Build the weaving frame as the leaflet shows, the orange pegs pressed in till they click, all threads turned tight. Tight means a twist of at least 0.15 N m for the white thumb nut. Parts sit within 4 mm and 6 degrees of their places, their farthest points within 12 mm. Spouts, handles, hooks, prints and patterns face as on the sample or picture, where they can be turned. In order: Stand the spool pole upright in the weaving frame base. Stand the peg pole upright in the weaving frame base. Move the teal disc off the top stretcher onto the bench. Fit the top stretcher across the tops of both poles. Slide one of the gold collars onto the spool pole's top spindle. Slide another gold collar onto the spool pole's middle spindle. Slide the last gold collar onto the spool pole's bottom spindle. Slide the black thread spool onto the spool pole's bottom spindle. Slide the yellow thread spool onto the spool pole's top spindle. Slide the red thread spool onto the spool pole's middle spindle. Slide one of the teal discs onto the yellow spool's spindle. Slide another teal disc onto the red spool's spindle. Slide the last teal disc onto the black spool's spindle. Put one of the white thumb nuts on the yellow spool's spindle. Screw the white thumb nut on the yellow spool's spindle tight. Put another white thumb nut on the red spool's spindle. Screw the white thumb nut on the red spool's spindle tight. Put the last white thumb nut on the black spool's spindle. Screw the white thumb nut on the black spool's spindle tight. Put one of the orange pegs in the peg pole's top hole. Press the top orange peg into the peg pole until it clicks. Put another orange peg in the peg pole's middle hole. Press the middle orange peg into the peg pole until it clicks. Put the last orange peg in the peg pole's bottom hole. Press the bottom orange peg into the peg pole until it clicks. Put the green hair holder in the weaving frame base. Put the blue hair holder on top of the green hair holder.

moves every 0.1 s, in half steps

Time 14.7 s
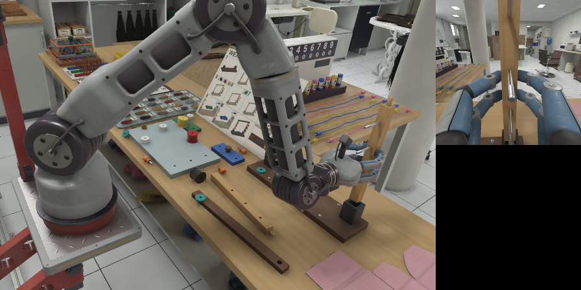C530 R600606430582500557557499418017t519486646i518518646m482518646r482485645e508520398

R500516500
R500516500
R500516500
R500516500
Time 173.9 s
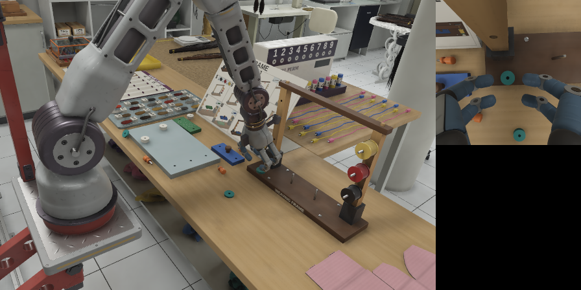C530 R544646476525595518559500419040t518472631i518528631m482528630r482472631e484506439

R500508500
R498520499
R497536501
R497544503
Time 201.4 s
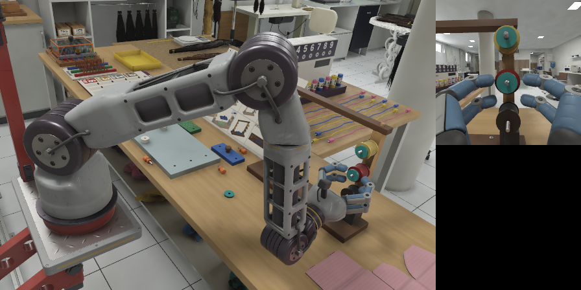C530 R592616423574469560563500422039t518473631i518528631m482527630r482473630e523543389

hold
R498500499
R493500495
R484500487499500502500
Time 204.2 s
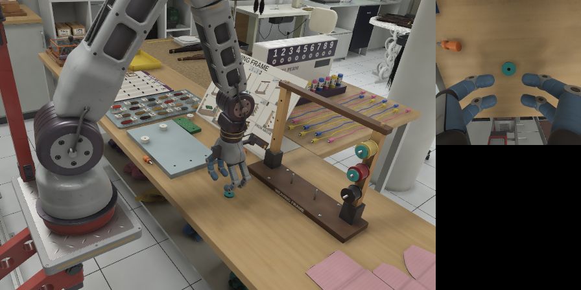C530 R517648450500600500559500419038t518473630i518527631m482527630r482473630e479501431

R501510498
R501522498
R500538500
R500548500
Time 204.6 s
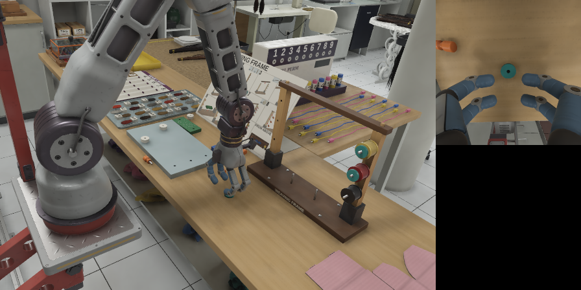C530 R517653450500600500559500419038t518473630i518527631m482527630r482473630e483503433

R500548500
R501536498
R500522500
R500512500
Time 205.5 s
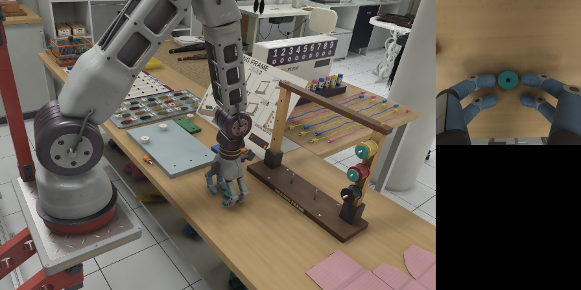C530 R517661450500600500559500419033t518476631i518525630m482525630r482476630e489508436

Rt500510500i500489500m500489500r500511500
Rt500508500i500495500m500495500r500505500
Rt500494500i500501500m500495500r500505500
Rt500496498i500497498m500499499r500501499
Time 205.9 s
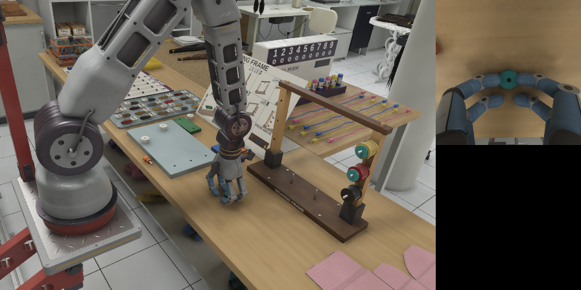C530 R517661450500600500559500419023t518481631i518521631m482516630r482485630e489508436

Rt500499498i500493497m500496498r500504498
hold
Rt500505500i500493499m500495499r500505499
Rt500505499
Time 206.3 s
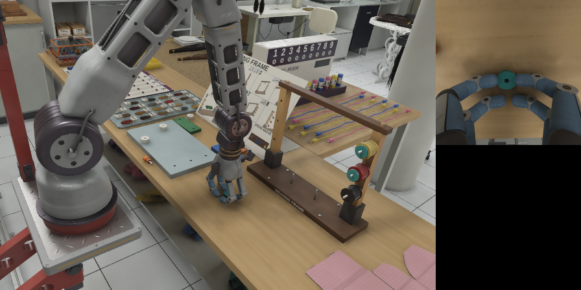C530 R517661450500600500559500419023t518478630i518517630m482512629r482489629e490509436

hold
hold
R500500500
R500498500
R500488500
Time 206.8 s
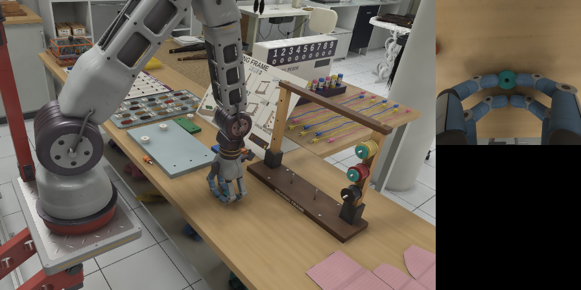C530 R517661450500600500559500419022t518479630i518517631m482509628r482491628e489508436

R503476499
R509460493502498494500
R519452486504498484500
R540456471510496470500
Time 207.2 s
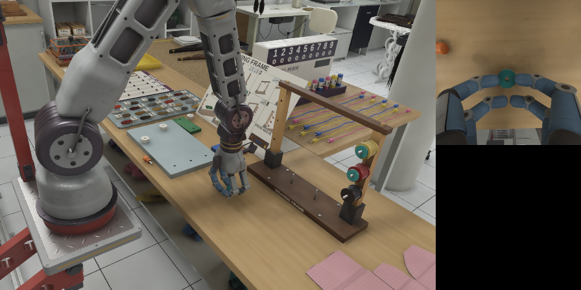C530 R519653448506600502559498420022t518479630i518517631m482509628r482491628e483503432

R561470456514494456500
R575476444517496449500
R579478444520496446500
R583480439524498447500
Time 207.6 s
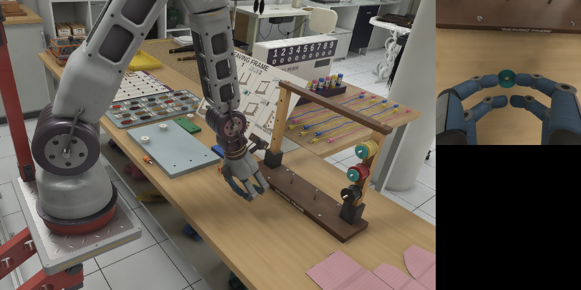C530 R535647438539591515560487421022t518479630i518517631m482509628r482491628e482500421

R583482441528500449500i500494497
R582482443533500451500
R582484443539500453500
R581484445542500455500
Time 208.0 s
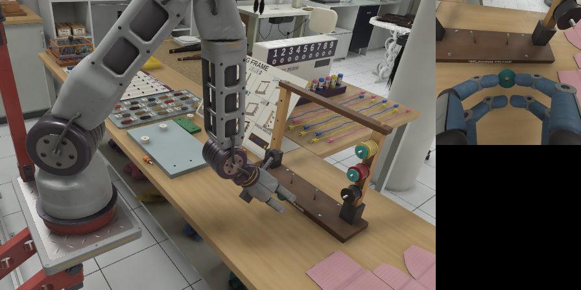C530 R554642427567565534555487418021t518480630i518517631m482509628r482491628e495508406

R578486448544498455500
R572488452544494455500
R567490452543492457500
R559490457541488458500
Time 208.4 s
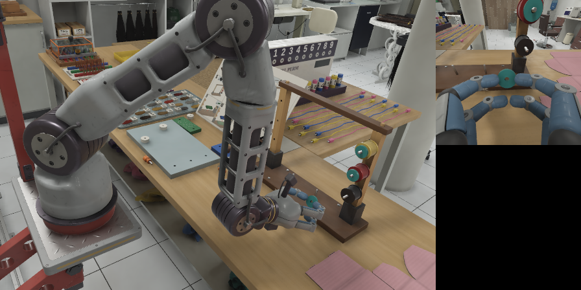C530 R570638417581527552555497417021t518480630i518517631m482509628r482491628e511526386

R549494464535488462500
R531498476523492475500
R515500489512494486500
R506498496
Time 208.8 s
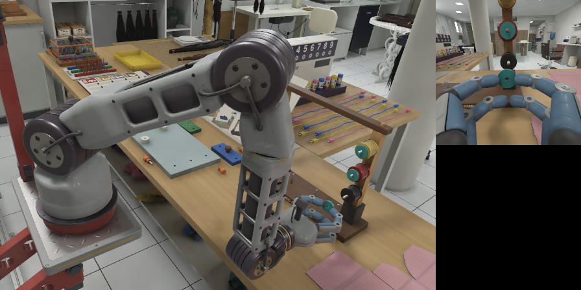C530 R577635412580501560560501420021t518480630i518517631m482509628r482491628e518540377

hold
hold
hold
R507500505503500497500
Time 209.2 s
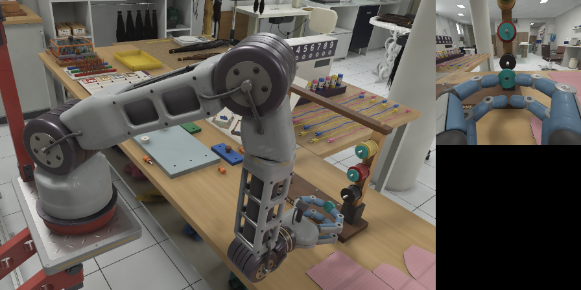C530 R577635412580500561561501420021t518480630i518517631m482509628r482491628e518541376

R515498511504502495500
R525496519506502492500
R531492526506504490500
R532494526506502492500
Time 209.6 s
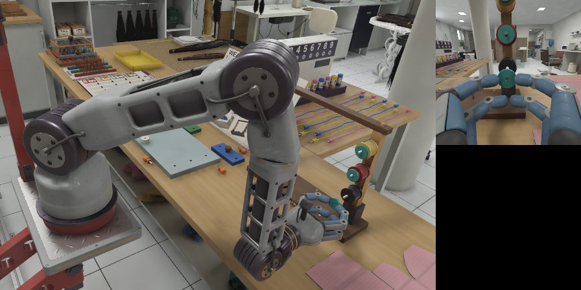C530 R582634415580493559559501419021t518480630i518517631m482509628r482491628e522544381

R528494520504502495500
R522500515
R516500513
R511500509
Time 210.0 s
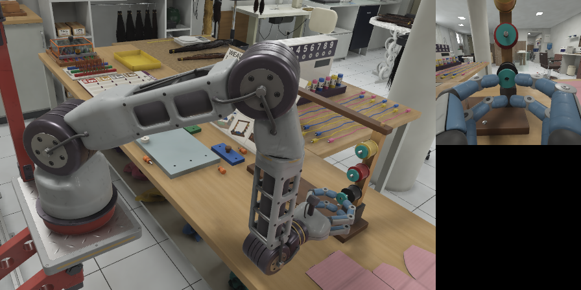C530 R587634419581491558559501419021t518480630i518517631m482509628r482491628e523546385

R510500506
R513500510
R514500512
R513500512
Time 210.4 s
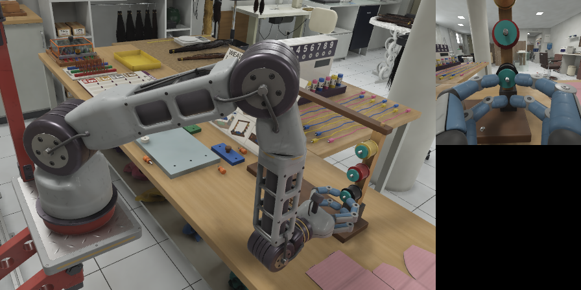C530 R590634421581491558559501419021t518480630i518517631m482509628r482491628e524546387

R510500506
hold
hold
hold
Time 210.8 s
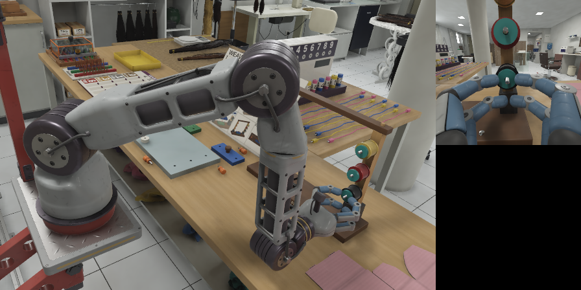C530 R591634422581491558559501419022t518479630i518517631m482509628r482491628e524546388

Rt500502500i500496498
Rt500501500i500499500
Rt500499500i500501500m500501500r500499500
hold
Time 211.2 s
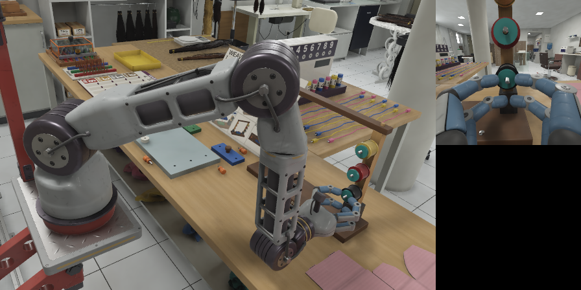C530 R591634422581491558559501419022t518479630i518517631m482509628r482491628e524546388

Rt500498500i500502500m500502500r500498500
Rt500498500i500502500m500502500r500498500
Rt500495500i500505500m500505500r500495500
Rt500494500i500508500m500512501r500488501
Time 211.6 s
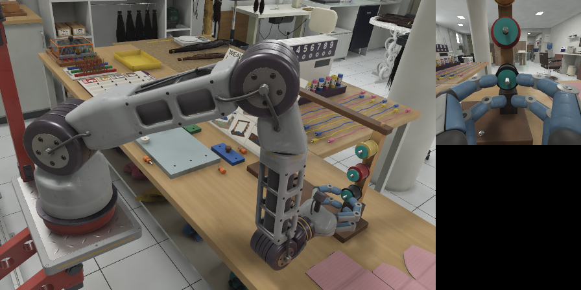C530 R591634422581491558559501419027t518476630i518520631m482512628r482488628e524546388

Rm500513502r500486502
Rt500499501i500504500m500510502
Rt500501500i500501500
Rt500502500
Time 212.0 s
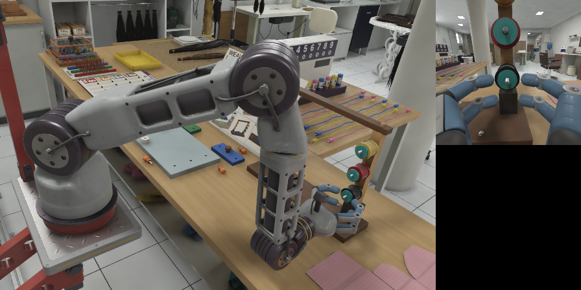C530 R591634422581491558559501419037t518473631i518526631m482524630r482475630e524546388

Rm500502500
Rm500501500
hold
hold
R496500498
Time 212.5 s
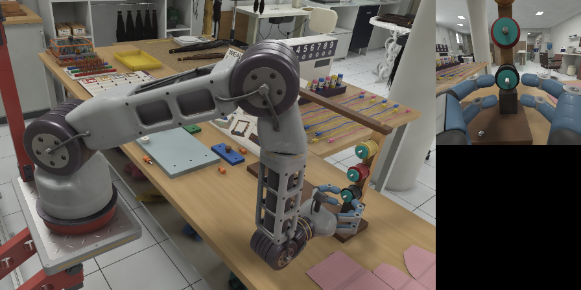C530 R591634422581491558559501419036t518474630i518526631m482526630r482475630e524546388

R490500494
R480500485
R474500479
R470500477
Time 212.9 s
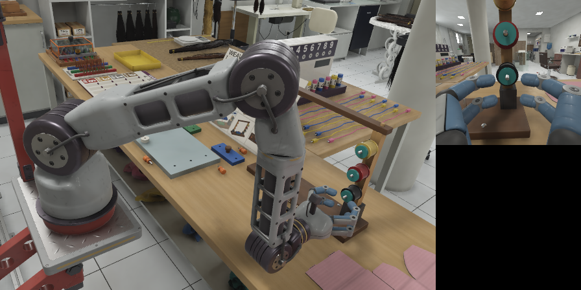C530 R587634419581491558559501419036t518474630i518526631m482526630r482475630e523546385

R475500481
R483502489
R493502495
hold
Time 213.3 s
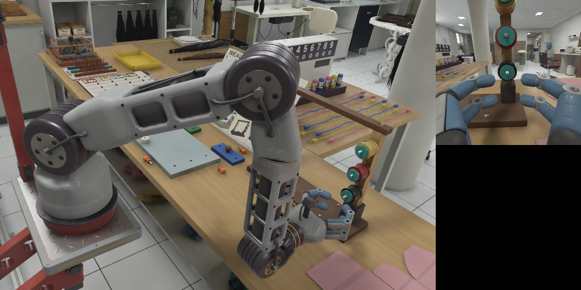C530 R584634416581491558559501419036t518474630i518526631m482526630r482475630e523545382

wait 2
Rt500499502i500501502m500502502r500498502
Rt500490509i500510509m500511509r500489509
Rt500473516i500527516m500528516r500472516
Rt500462514i500540514m500540514r500459514
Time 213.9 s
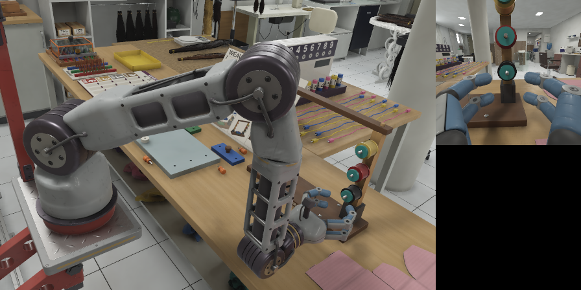C530 R584634416581491558559501419059t518462640i518538640m482538640r482463640e523545382

Rt500464506i500536506m500535506r500464506
Ri500522500m500521500
Rr500492499
hold
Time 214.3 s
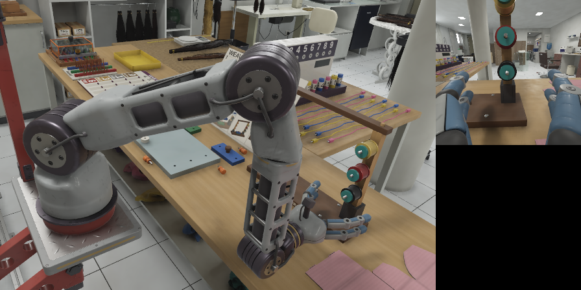C530 R584634416581491558559501419126t518427647i518574647m482573646r482427646e523545382

hold
R490498503t500507500i500496500m500496500r500504500
R477494508t500511500i500493500m500493500r500508500
R458492524498498506500t500512500i500491500m500490500r500510500
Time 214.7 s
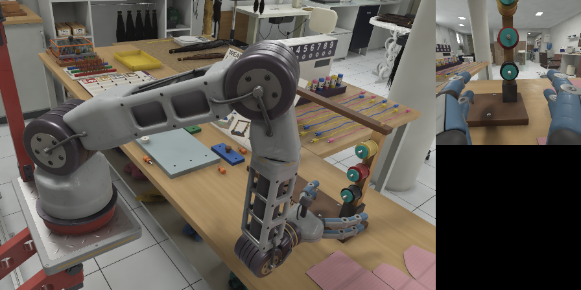C530 R581633417581491558559501419121t518433647i518570647m482570647r482431647e522545382

R443494544494498515500t500509500i500490500m500490500r500510500
R436500571487496527500t500506500i500490500m500489500r500510500
R438508593479492537500t500504500i500489500m500489500r500511500
R438514604474490541500t500504500i500489500m500489500r500511500
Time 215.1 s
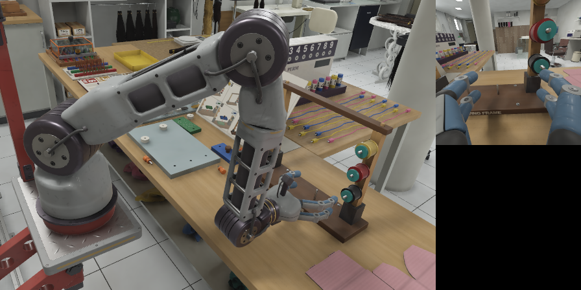C530 R568634431579511561561504421099t518443647i518558647m482556647r482443647e517532393

R436516603474490541500t500505500i500489500m500489500r500512500
R432514602473490539500t500506500i500489500m500489500r500512500
R429512600473488534500t500507500i500489500m500489500r500512500
R423512598472488532500t500508500i500489500m500488500r500511500
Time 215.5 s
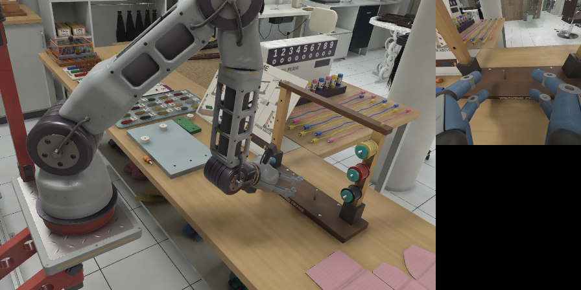C530 R553638453566544561565506425078t518450647i518544647m482543647r482458647e505516414

R420510595473488530500t500508500i500488500m500488500r500511500
R415508591473488528500t500509500i500488500m500488500r500512500
R412508587474488526500t500508500i500488500m500488500r500512500
R407506585473486524500t500509500i500488500m500488500r500512500
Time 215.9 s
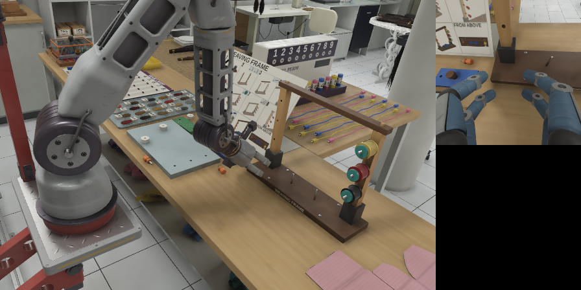C530 R535641472550568555571505429054t518461647i518531647m482529647r482471647e488506431

R404504582474486522500t500510500i500493500m500495500r500505500
R400504576476488521500t500511500i500494500m500495500r500505500
R397504572476488521500t500511500i500496500m500497500
R394502569476488521500t500505500i500498500m500498500
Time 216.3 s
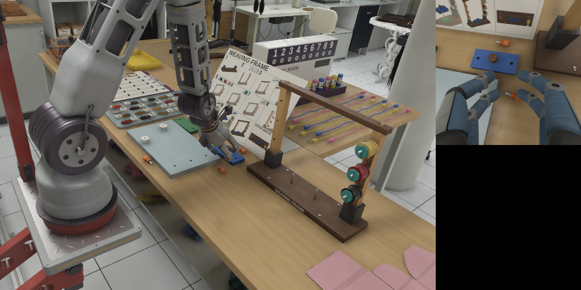C530 R513643488534583544576504435032t518474647i518522647m482522647r482478647e471500442

R394498564476490521500t500510496i500483494m500483494r500517494
R391498561477490519500t500502500i500499500m500499500r500501500
R388498556477490519500t500502500i500498500m500498500r500501500
R402498544479494515500t500510497i500488495m500489495r500511495
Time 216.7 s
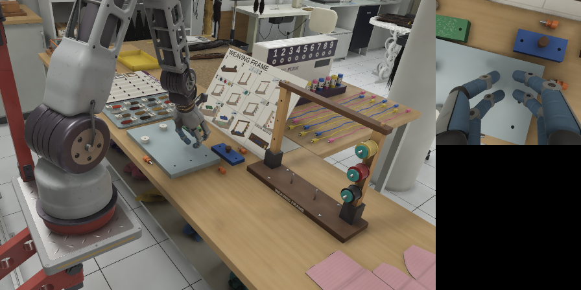C530 R489643501519593530580503441021t518479646i518516646m482516646r482484646e457498449

R417498533482496512500t500501501i500504501m500504501r500496501
R421500530483496510500
R409498532480496511500
R397494536477496514500
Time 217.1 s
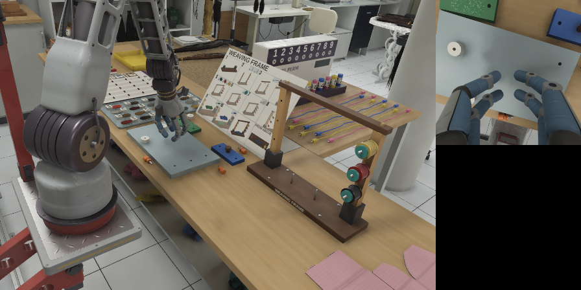C530 R471642507510598517582501442022t518480647i518518646m482518646r482482646e448498453

R395490530477496514500
R406490524479496513500
R433494516485498511500
R464498509491500507500
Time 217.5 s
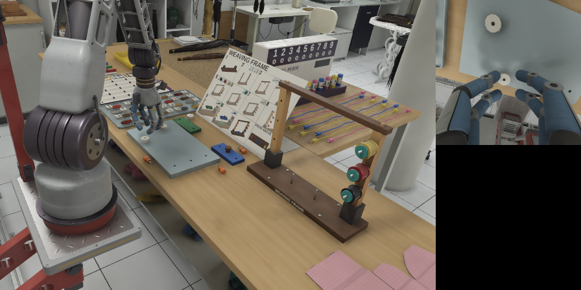C530 R451640512502600502583499444023t518480647i518520647m482520646r482481646e440499458

R486498503
hold
hold
R503508499
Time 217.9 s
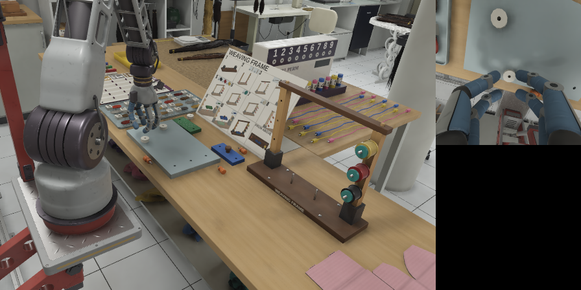C530 R449640512501600500583500444023t518480647i518520647m482520646r482481646e440499459

R503520499
R503536499
R501544498499500502500
R501542498
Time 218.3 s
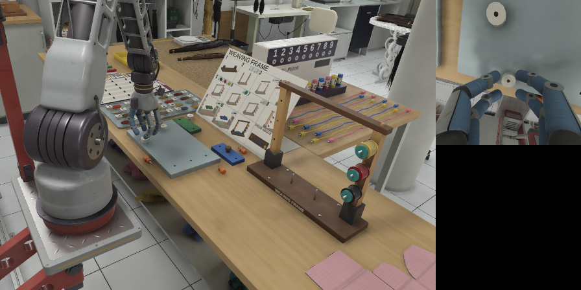C530 R450647512500600500583500444024t518480647i518520647m482520646r482481646e441503464

R500532500
R500520500
R500510500
hold
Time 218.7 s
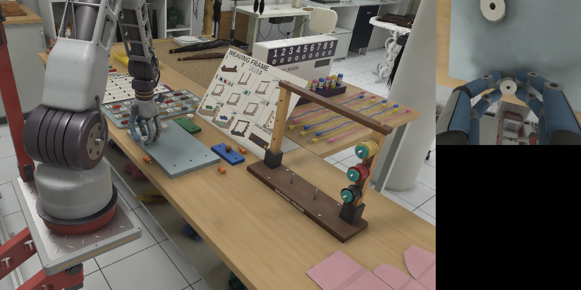C530 R450652512500600500583500444024t518480647i518520647m482520646r482481646e442505468

R500502500
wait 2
Rt500503500i500498500m500499500r500501500
Rt500506500i500495500m500495500r500505500
Ri500495500
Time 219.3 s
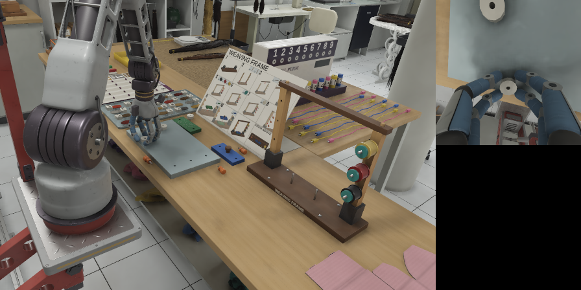C530 R450652512500600500583500444017t518484647i518517647m482517647r482483647e442505468

Rt500506500i500495500m500495500r500505500
Rt500504500i500495500m500495500r500505500
Rt500501500i500499500m500499500r500501500
Rt500505498i500493498m500494498r500506498
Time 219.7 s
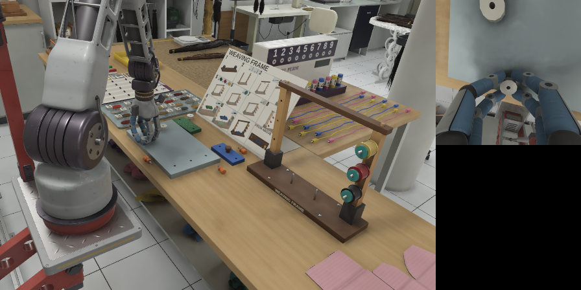C530 R450652512500600500583500444008t518488647i518513647m482513647r482487647e442505468

Rt500501500i500498500m500499500r500501500
Rt500502499i500497499m500498499r500502499
Rt500504499i500494498m500494498r500506498
Rt500506497i500491496m500491496r500509496
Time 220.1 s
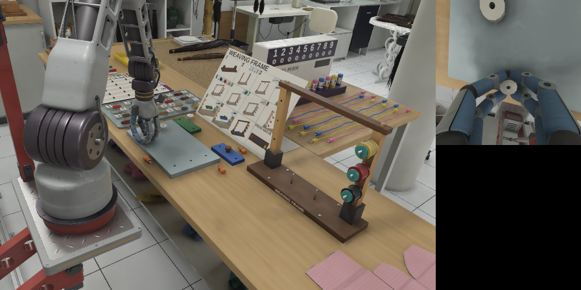C530 R450652512500600500583500444002t518491646i518509646m482510646r482490646e442505468

Rm500492497
Rt500505498i500494498m500492497r500508497
Rt500504499m500492497r500508497
R500498500t500502500i500499500m500495499r500505499
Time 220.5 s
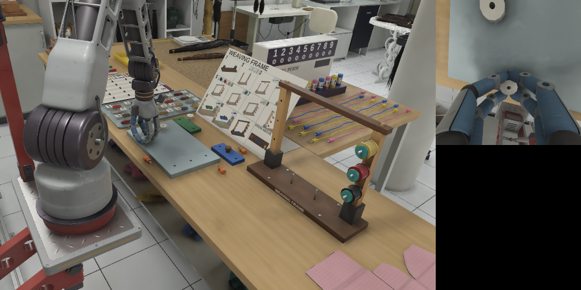C530 R450652512500600500583500444000t519493645i518507645m482510645r482490645e442505468

R500494500m500496499
R500482500t500501500i500500499m500497499r500503499
R504468500503498499500t500500499
R521452496505490498500i500499500m500497499
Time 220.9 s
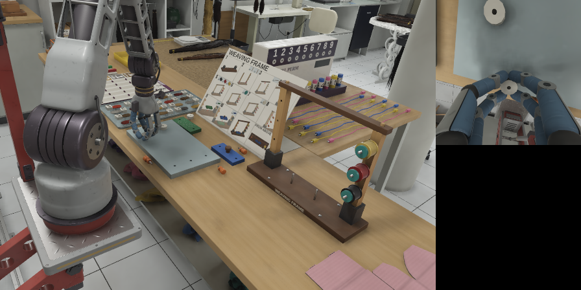C530 R451647512500600501584500445000t519493645i518508645m482510646r482490646e441503465

R542444491510478496500t500499500i500500501m500498499r500502499
R571446484515462489500t500501500i500499500m500496498r500504498
R595454479520450482500i500498499m500495498r500506498
R608462475521444476500r500505498
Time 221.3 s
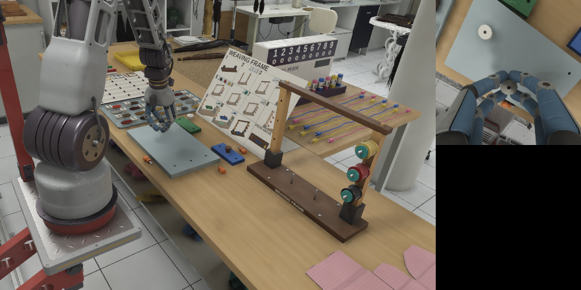C530 R467636509507599515596497473000t519492646i518508645m482510646r482490646e445496451

R607464470518442471500r500505498
R604466469514442465500
R600466467510442461500i500499500m500496499r500504499
R598468467506442459500
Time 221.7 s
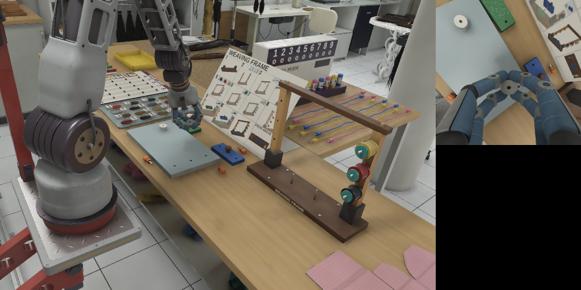C530 R490629503522593531595473514000t519493646i518508645m482510646r482490646e448492439

R597468464504444458500t499500500i501500500m500497499r500503499
R593468463501446460500i500501500m500498499
R590468459500448459500t500499500r500502499
R587468458498450458500m500499499r500501499
